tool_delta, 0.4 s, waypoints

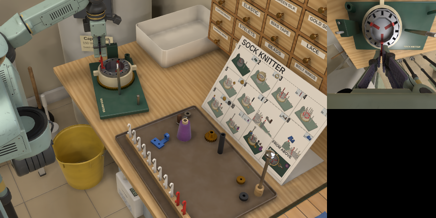R -221 859 1231, -1 100 1, 25 2 -97, 3. Base. Camera 1016, 1 68 73, 100 -2 0

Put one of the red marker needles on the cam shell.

R501500524500501500497
